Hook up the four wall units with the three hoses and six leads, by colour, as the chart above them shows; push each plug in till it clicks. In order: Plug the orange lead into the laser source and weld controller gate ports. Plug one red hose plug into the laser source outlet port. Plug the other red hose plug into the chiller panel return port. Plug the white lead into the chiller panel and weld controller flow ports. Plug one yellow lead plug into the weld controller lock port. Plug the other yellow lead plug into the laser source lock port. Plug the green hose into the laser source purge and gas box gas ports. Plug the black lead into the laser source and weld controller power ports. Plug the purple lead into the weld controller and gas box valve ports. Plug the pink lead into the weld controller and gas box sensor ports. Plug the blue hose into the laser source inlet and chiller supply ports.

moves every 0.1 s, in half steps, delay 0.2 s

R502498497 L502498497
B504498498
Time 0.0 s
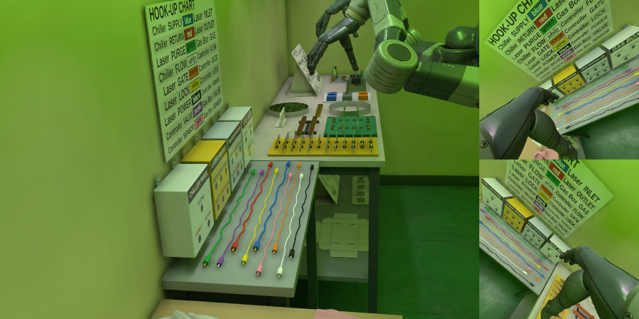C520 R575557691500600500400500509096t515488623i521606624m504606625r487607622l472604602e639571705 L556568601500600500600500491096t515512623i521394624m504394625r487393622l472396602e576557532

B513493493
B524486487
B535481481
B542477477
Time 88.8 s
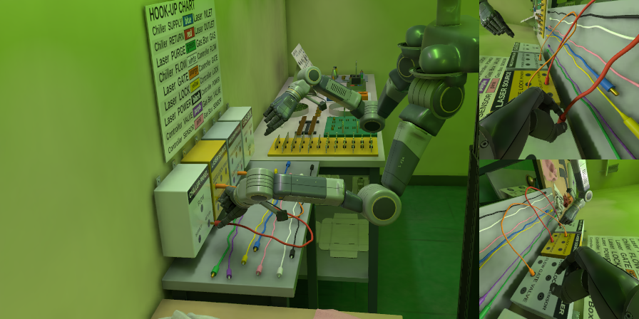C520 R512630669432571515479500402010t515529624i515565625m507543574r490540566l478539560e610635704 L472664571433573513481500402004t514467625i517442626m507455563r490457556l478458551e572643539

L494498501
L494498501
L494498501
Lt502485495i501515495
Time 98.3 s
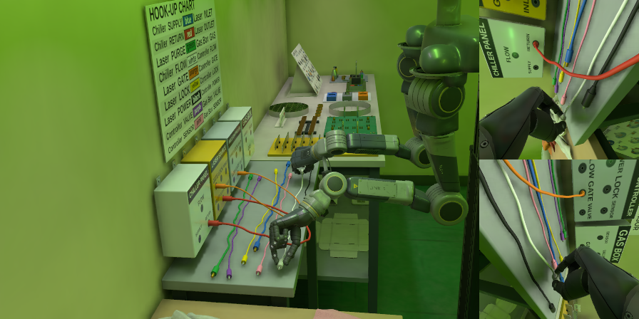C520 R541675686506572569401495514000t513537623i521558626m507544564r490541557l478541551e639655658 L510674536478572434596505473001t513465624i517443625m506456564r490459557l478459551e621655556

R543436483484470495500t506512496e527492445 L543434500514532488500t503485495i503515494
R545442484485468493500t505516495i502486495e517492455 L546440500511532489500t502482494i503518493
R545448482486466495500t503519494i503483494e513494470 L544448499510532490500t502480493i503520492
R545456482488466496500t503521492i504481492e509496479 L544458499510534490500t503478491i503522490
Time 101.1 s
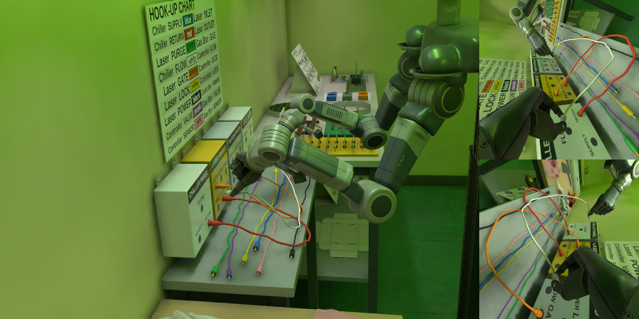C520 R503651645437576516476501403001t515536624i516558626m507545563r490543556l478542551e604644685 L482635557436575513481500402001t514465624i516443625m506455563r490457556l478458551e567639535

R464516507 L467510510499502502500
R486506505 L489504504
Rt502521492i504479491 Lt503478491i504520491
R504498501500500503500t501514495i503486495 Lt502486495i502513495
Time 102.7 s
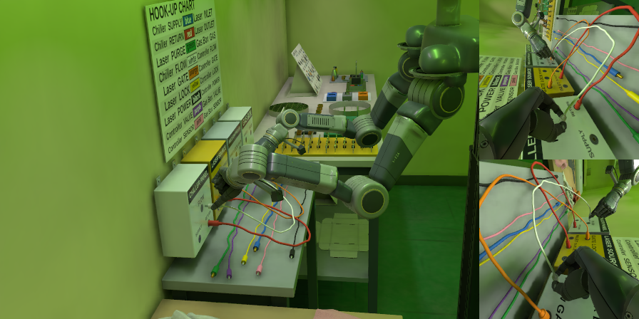C520 R490662647432572514480500402001t513535624i516558626m507545563r490543556l478542551e599642685 L470645559433573515479500402002t514466624i516442625m506455563r490457556l478458551e563636537

hold
R503498500
L503498500
hold
R502498501
R499498502 L499498502
R496498502 L496498502
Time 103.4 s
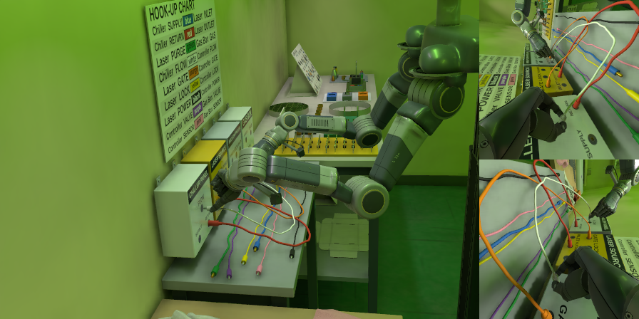C520 R489663647431571514480500402001t513535624i516558626m507545563r490543556l478542551e599642684 L469646560433573514479500402002t514466624i516442625m506455563r490457556l478458551e564637537

R493498502 L494496501
R493498502 L494496501
R495498504 L493498502
R494498505t502513496i502488496 L493500502
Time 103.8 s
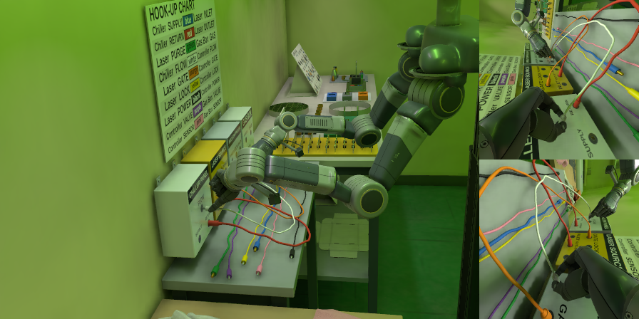C520 R488663648432571514480500402001t514535624i516558626m507545563r490543556l478542551e598641685 L468646560433573514479500402002t514466624i516442625m506455563r490457556l478458551e563636537

Rt502516495i502485495 Lt501486495i502514495
Rt502519493i503483493 Lt501483494i502516494
R496500502t502520492i503480492 Lt502481494i503518493
Rt502522491i504477491 Lt502479492i504521491
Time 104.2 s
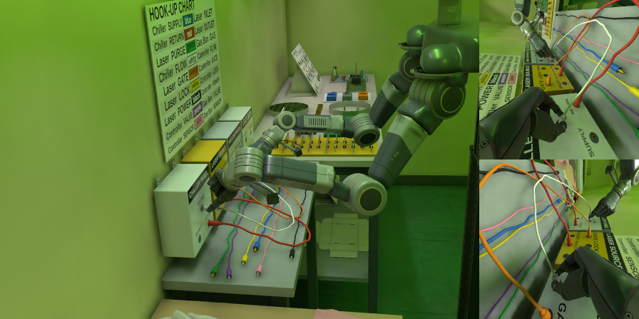C520 R487663648432571514480500402001t514535624i516558626m507545563r490543556l478542551e597641685 L467646560433573514479500402002t514465624i516442625m506455563r490457556l478458551e562635537

Rt503528487i505472486 L497498500t503473488i505527487
R492500504t504534483i507466482 L493498502t505466483i507533481
R488500506t504535482i507465480 L489500504t505465483i507534481
R487500507 L486502505i507535480
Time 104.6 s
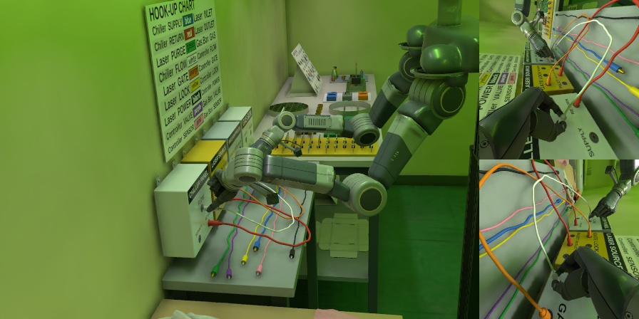C520 R487663648432572514480500402000t515536624i516558626m507545563r490543556l478542551e597640685 L467646560433573514479500402001t514465624i516443625m506455563r490457556l478458551e562635537

R484500511i507465480 L485502503t505466482
R481502511 L482502504
R479502511 L479502504
R477502513 L478504503
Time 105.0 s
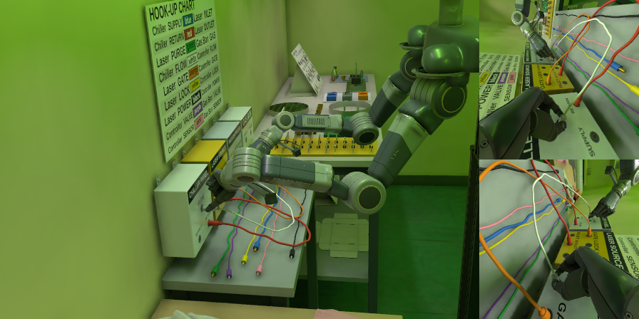C520 R486663648432572514480500402000t515537624i517558626m507545563r490543556l478542551e595639685 L466646560433573515479500402000t514464624i516443625m506455563r490457556l478458551e561634537

R479504514 L478504503
R478504516t505534482 L479504501
R475504516 L476506502
R474504518 L473506502
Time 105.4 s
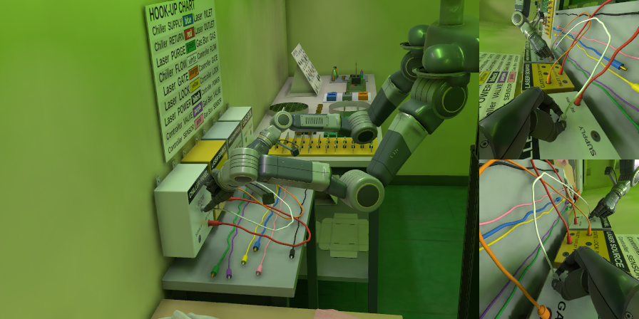C520 R485663648432572513480500402000t515537623i516558626m507545563r490543556l478542551e594638685 L465646560433573515479500402000t514464623i516443625m506455563r490457556l478458551e559633537

R472506519 L470506502
hold
hold
Lt503467484
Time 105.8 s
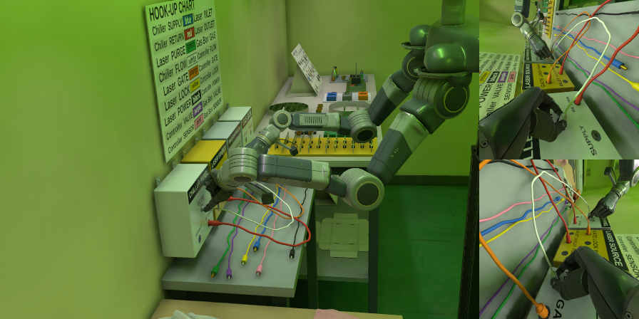C520 R484662649431572513481500402000t520538623i516558626m507545563r490543556l478542551e593638685 L465646560433573515478500402000t516463623i516442625m506455563r490457556l478458551e559632537

hold
L478510503
R483510512 L483510502
R489510507t499525489i505472486 L490508503t501475489i505528487
R495508504t500509497i502490497 L496508502t500491497i502510497
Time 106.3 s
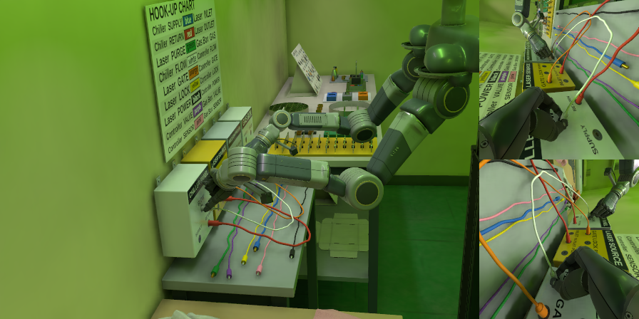C520 R484662649431572513481500402000t520538623i516558626m507545563r490543556l478542551e593637685 L464646560433573515478500402000t519463623i516442625m506455563r490457556l478458551e558631537

R500508500t500499500i500501500 L502506501t500501500i500499500
R500508500t500498500i499502500 Lt500502500i500498500
R503504500t500498500i499503500 L503502502t500502500i499497500
R515490497t501497500i500503500 L518486499t500503499i499497499
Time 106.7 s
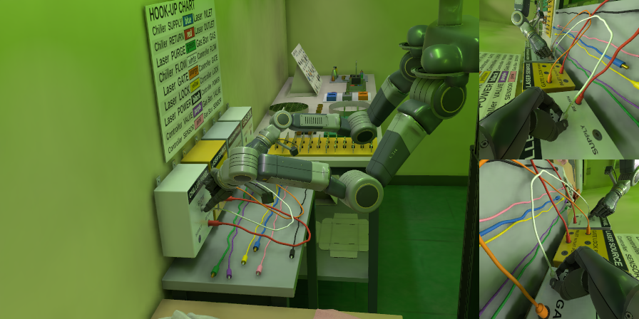C520 R484662649431571514480500402000t520537623i516560626m507545563r490543556l478542551e594639685 L464646561433572514479500402001t518464624i516441626m506455563r490457556l478458551e560633537

R534472496500502500500t499496500i500503499m500500502r500499502l500499501 L538468494500498500500t499503500m500500502r500501502l500501501
R557468498500510500500 L557466488500486500500i500498500
R570472504500520500500t497498501i499501500m500499505r500499504l500499504 L568472487502474501500t498501501m500500504r500503504l501502505
R570482511500528503500t497499500m500500504r500499503 L564482489502468501500t498501501m500501506r500502505l501501504
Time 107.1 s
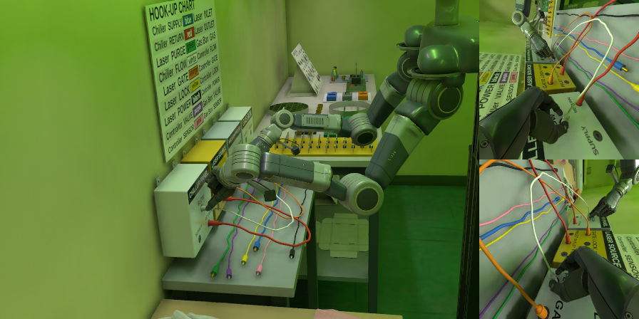C520 R486661648432572515479500402006t520533624i516563626m507545563r490542556l478542551e597640685 L467643560433573514480500402007t518468623i515438625m506455563r490457556l478459551e562635537

R564488519500532503500t497499500i500499500m500499507r500497504l501499506 L550490491502466501500m500501504
R552494530500532500500t498499500r500498504l501499504 L536496493502464501500m500502505l500500502
R541496542500534500500m499500505l501499503 L526496492499464502500t499500500i499500500m500501504r500500502
R534498551499534502500r500500502 L521496493499464502500r500500502l500500502
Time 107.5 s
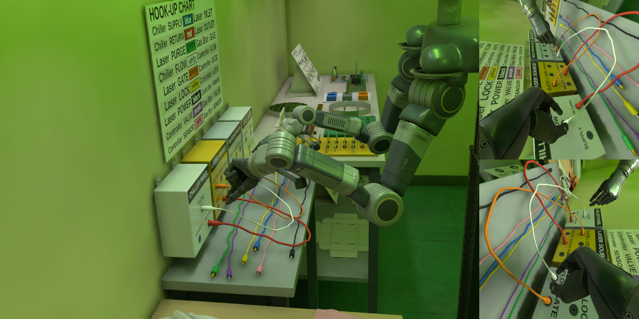C520 R501656651435570527461499408009t517531624i515565626m507544569r490540561l478540556e611649680 L481639557431572499503501400009t516470624i516436626m506456569r490460562l479460555e574644540

R530498553499532502500m500500502r500500502l500500501 L516496495502464501500m500500502r500500502
R524498557500532500500m500500501 L514498495502464501500m500499502r500500502l500500502
R522498560500534500500r500501501 L511498496500464503500r500500502
R521498562499534502500r500501501 L508498496500464503500
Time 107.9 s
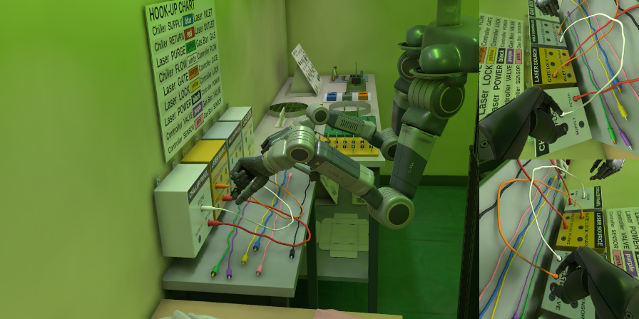C520 R509656662443570542439498421009t516530624i515564625m506544573r490539564l479539559e620653674 L485638554433571480531502405008t515470624i515436626m506457573r490460564l478460557e582649544

R518498562500532503500r500501501 L506498495500464503500l501500501
R517500563502532501500 L504500495499464502500
R515500565500534500500 L504502495500464500500
R515502562499534502500 L502502497502464501500
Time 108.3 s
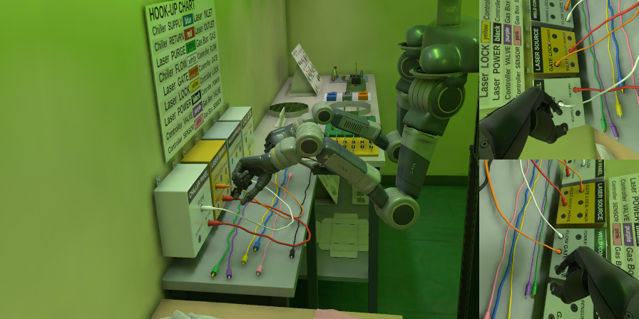C520 R514655676455570555421497439009t516530624i515564625m506544574r490540566l478539559e624654671 L487638552440571462556503417009t515470624i515436626m506457574r490460566l478461559e587651548

R513504561500532503500 L502504497500464503500
R513508558500532500500 L501508496500464503500
R512510557500534500500e493496512 L501512496502464501500
R508516552500532503500 L500518497502464501500
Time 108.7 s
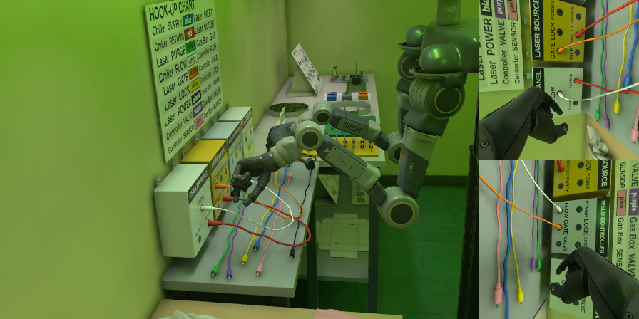C520 R517656691469570564408496460009t516530624i515564625m506544574r490540566l478539559e625654670 L488639551452571448576504436009t515470624i515436626m506456574r490460566l479461559e588652551

R506524545500532503500 L498526499499464502500
R501538528500530500500 L496544502499466502500
R495550516500528500500 L492558504500468503500
R492552504502524501500 L492560504500474503500
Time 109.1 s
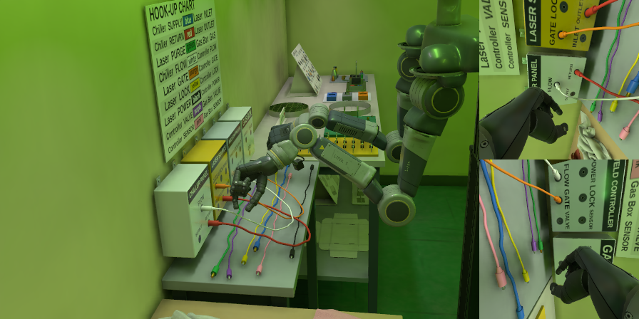C520 R519660703486570569401495485009t516530624i515564625m506544574r490540566l478539559e623654671 L488644550468571437591505459009t515470624i515436626m506456574r490460566l479461559e587652553

R493544499500518503500 L494552505502480501500
R497524498 L498530503
R501506498500502500500 L502506501500498500500
hold
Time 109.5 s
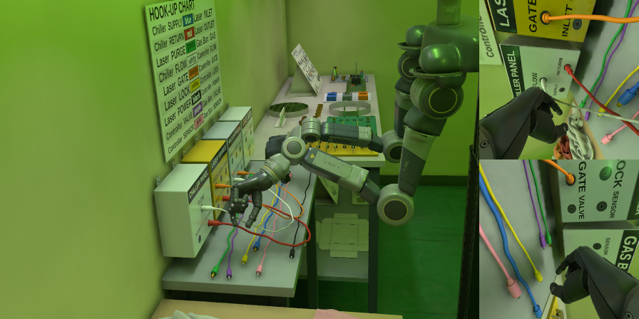C520 R518671705498570571400494503009t516530624i515564625m506544574r490540566l478539559e621653671 L486656550481571432598506479009t515470624i515436626m506456574r490460566l479461559e588652555

hold
hold
hold
hold
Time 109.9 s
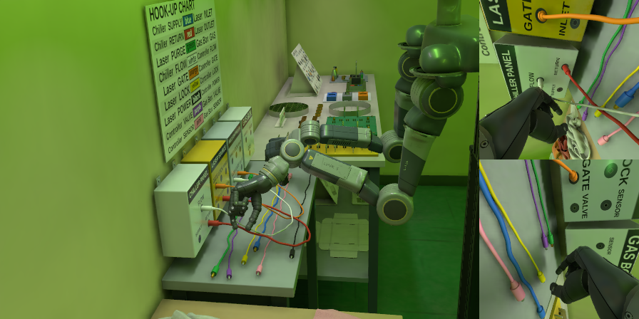C520 R518672705499570571400494504009t516530624i515564625m506544574r490540566l478539559e620653671 L486657551481571432598506480009t515470624i515436626m506456574r490460566l479461559e588652555

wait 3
R503506500 L501522498
R503514500 L502544497
R504520498 L501560496
R504524498 L501566496
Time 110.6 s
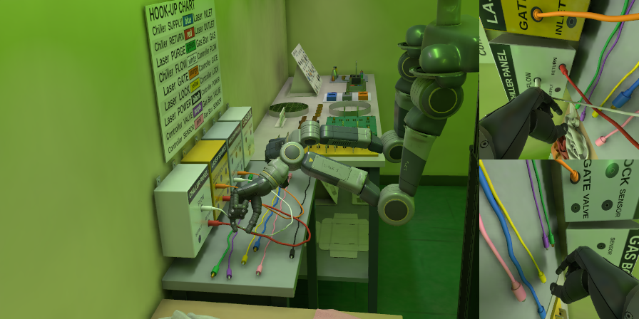C520 R518673705499571571400494504009t516530624i515564625m506544574r490540566l478539559e621653671 L486661551482571432598506480009t515470624i515436626m506456574r490460566l479461559e588652555

R504524498 L502560497
R503520500 L503550502
R503516500 L504536511
R503510500 L505522519
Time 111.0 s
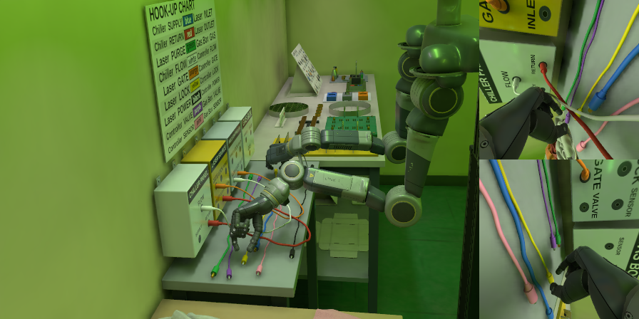C520 R518678704499570571400494504009t516530624i515564625m506544574r490540566l478539559e622654670 L486674550482571432598506480009t515470624i515436626m506456574r490460566l479461559e593653555

R502508501 L505516516i500501499
R502510501 L504518508
R503510500 L503520502
R501508498 L503518502
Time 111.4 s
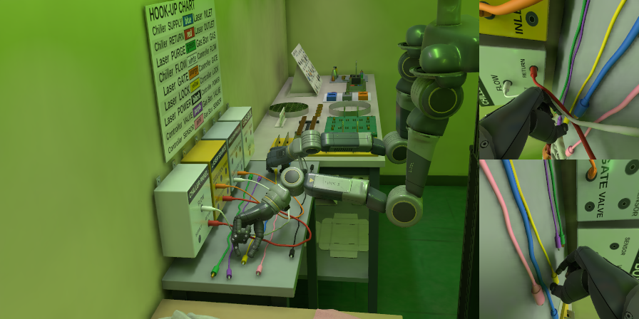C520 R518681705499570571400494504009t516530624i515564625m506544574r490540566l478539559e623654669 L486679553482571432598506480008t515470624i515437625m506456574r490460566l479461559e594654555

L503512502
R502504501497500500500t502500501
Rt503500501 Li500500501
hold
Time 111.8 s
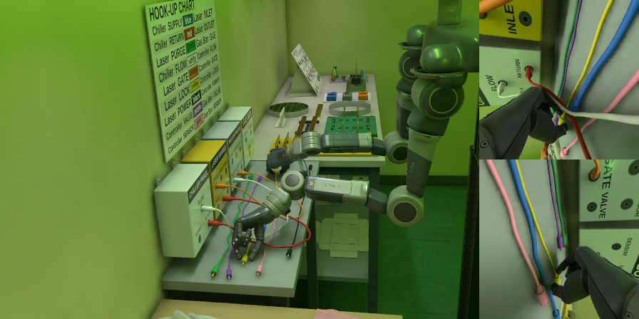C520 R519682704499570571400494504009t513530624i515564625m506544574r490540566l478539559e623654669 L487682553481571432598507480008t514470624i515437625m506456574r490460566l479461559e594654555

Rt504499501 Lt502501500
Rt505499500 L503504500
R499504504 Lt503501500
R498504509t506499500
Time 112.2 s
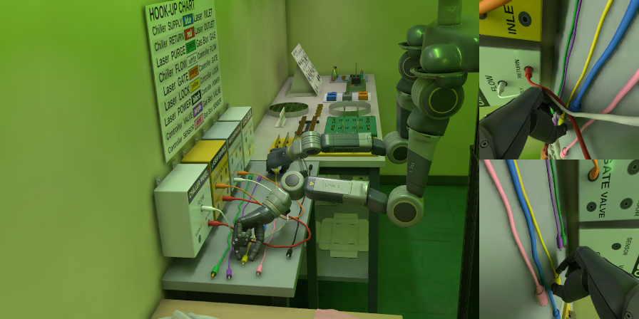C520 R519682704499571571400494504008t512530624i515564625m506544574r490540566l478539559e623654669 L487682553481571432598507480008t514470624i515437626m506456574r490460566l479461559e594654555

R498504509
Rt506500501 Lt503501501
Li500500499
Rt503505500i500495500 Lt502496501i501506500
